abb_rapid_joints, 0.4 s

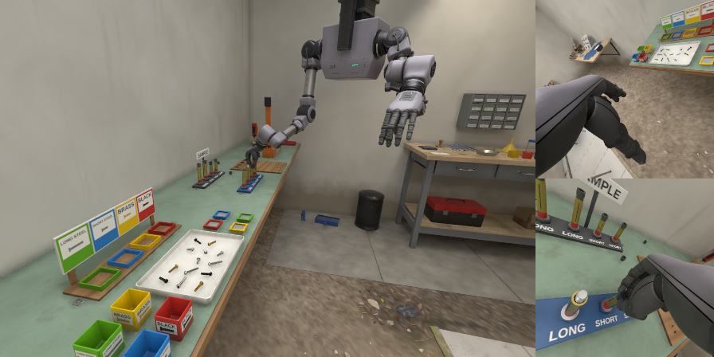R joints 5 -4 67 -41 -80 107, 398 -345 85, 0 0 -100, -11 -99 0, 10, tips 13 35 123, 22 60 125, 5 59 124, -12 43 56, -28 40 51. L joints 25 25 91 25 -79 1, 592 425 353, 0 0 -100, -100 0 0, 96, tips 15 12 123, 26 -105 124, 5 -106 125, -16 -106 122, -40 -102 103. Torso joints 717. Base. Camera 1387 642 464, -72 -63 -31, -66 75 2
T_ROB_R: MoveAbsJ [4.8,-3.8,66.8,-41.2,-80.2,107.5], vmax, fine, tool0;
T_ROB_R: g_MoveTo 9.6;
T_ROB_R: Set_thumb [12.9,34.7,123.3];
T_ROB_R: Set_index [21.6,59.7,124.7];
T_ROB_R: Set_middle [5.0,58.9,124.3];
T_ROB_R: Set_ring [-11.8,42.9,55.7];
T_ROB_R: Set_little [-27.7,40.1,50.9];
T_ROB_L: MoveAbsJ [24.5,24.9,91.4,24.7,-78.8,0.6], vmax, fine, tool0;
T_ROB_L: g_MoveTo 96.0;
T_ROB_L: Set_thumb [15.0,12.0,123.1];
T_ROB_L: Set_index [25.9,-105.4,124.4];
T_ROB_L: Set_middle [5.0,-106.2,125.3];
T_ROB_L: Set_ring [-16.1,-106.3,121.7];
T_ROB_L: Set_little [-39.7,-102.0,103.2];
Set_torso [717.3];
Set_base [0.0,0.0,0.0];

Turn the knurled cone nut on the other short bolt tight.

T_ROB_R: MoveAbsJ [4.8,-3.8,67.3,-41.2,-80.7,107.4], vmax, fine, tool0;
T_ROB_R: g_MoveTo 0.0;
T_ROB_R: Set_thumb [21.8,61.8,111.3];
T_ROB_R: Set_index [20.5,44.3,118.9];
T_ROB_R: Set_middle [5.0,45.8,118.2];
T_ROB_R: Set_ring [-11.7,42.9,55.6];
T_ROB_R: Set_little [-27.6,40.3,50.5];
Set_base [-0.1,-0.1,0.0];
